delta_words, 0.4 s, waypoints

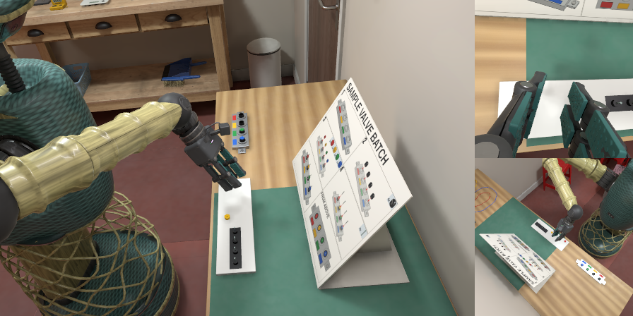R -83 682 748, 51 85 -14, -29 1 -96, 30. Base. Camera 766, -6 64 77, 99 10 0

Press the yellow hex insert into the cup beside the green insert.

R left 8 down 9 near 70 tipnear 1 cw 11 B500500500
